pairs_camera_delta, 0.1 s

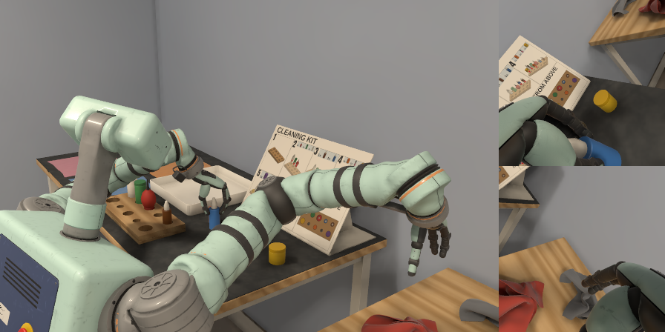R 308 165 863, 0 95 31, 70 -22 68, 81, tips 13 -10 103, 18 89 104, 3 90 105. L -88 114 1265, 0 95 31, -96 9 -27, 21, tips 13 -21 104, 18 -54 105, 3 -55 105. Base. Camera 1461, 0 -95 -32

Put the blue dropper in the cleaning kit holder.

R: position x=+0 y=+0 z=+0 rotation rx=+0.0 ry=+0.0 rz=-0.1 | L: position x=-29 y=-10 z=+26 rotation rx=+0.1 ry=-1.7 rz=+0.1 grip=-15 thumb thumb_x=+1 thumb_y=-17 thumb_z=-5 index index_x=-1 index_y=+12 index_z=-4 middle middle_x=+0 middle_y=+5 middle_z=-2
